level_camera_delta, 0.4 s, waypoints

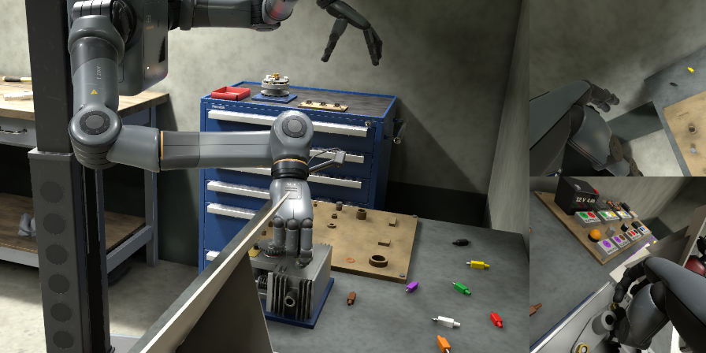R 75 440 874, 3 100 -5, -4 -5 -100, 0, tips 15 35 107, 25 56 109, 6 44 64, -14 42 57. L 212 160 1392, 0 100 0, -100 0 9, 96, tips 17 13 122, 29 -106 123, 6 -107 125, -18 -107 121. Base. Camera 522, 1 32 95, 100 -4 0

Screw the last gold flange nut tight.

R501499498500461500503t502497500i500505500m500500500r500499501 L499500499 B500500500
